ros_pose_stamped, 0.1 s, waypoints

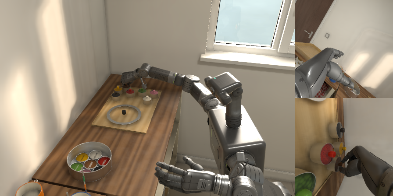R 537 -756 913, 15 -66 -74, 98 21 1, 5, tips 15 32 125, 16 59 126, 6 44 75, -10 40 66, -22 39 59. L 353 301 1219, 59 -80 -14, -79 -53 -29, 96, tips 15 12 123, 21 -106 124, 4 -106 125, -13 -107 122, -28 -104 102. Base. Camera 465 926 1858, -4 -84 -53, -100 4 1
right_pose: {position: {x: 0.5369, y: -0.7564, z: 0.9134}, orientation: {x: 0.587, y: 0.724, z: -0.226, w: 0.284}}
right_gripper: {position: 0.0048}
right_thumb: {thumb_x: 0.0148, thumb_y: 0.0315, thumb_z: 0.1246}
right_index: {index_x: 0.0158, index_y: 0.0590, index_z: 0.1265}
right_middle: {middle_x: 0.0062, middle_y: 0.0436, middle_z: 0.0745}
right_ring: {ring_x: -0.0098, ring_y: 0.0403, ring_z: 0.0661}
right_little: {little_x: -0.0215, little_y: 0.0390, little_z: 0.0594}
left_pose: {position: {x: 0.3529, y: 0.3006, z: 1.2188}, orientation: {x: 0.616, y: -0.437, z: 0.623, w: 0.205}}
left_gripper: {position: 0.0960}
left_thumb: {thumb_x: 0.0150, thumb_y: 0.0120, thumb_z: 0.1231}
left_index: {index_x: 0.0211, index_y: -0.1056, index_z: 0.1242}
left_middle: {middle_x: 0.0040, middle_y: -0.1062, middle_z: 0.1253}
left_ring: {ring_x: -0.0126, ring_y: -0.1069, ring_z: 0.1215}
left_little: {little_x: -0.0282, little_y: -0.1044, little_z: 0.1022}
base: {forward: 0.0000, left: 0.0000, turn_left: 0.000}

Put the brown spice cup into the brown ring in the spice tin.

right_pose: {position: {x: 0.5369, y: -0.7567, z: 0.9126}, orientation: {x: 0.588, y: 0.722, z: -0.231, w: 0.281}}
right_gripper: {position: 0.0009}
right_thumb: {thumb_x: 0.0158, thumb_y: 0.0404, thumb_z: 0.1221}
right_index: {index_x: 0.0168, index_y: 0.0529, index_z: 0.1236}
right_middle: {middle_x: 0.0062, middle_y: 0.0436, middle_z: 0.0725}
right_ring: {ring_x: -0.0098, ring_y: 0.0403, ring_z: 0.0641}
right_little: {little_x: -0.0215, little_y: 0.0390, little_z: 0.0584}
left_pose: {position: {x: 0.3528, y: 0.3008, z: 1.2188}, orientation: {x: 0.615, y: -0.439, z: 0.622, w: 0.206}}
base: {forward: -0.0003, left: -0.0001, turn_left: 0.000}
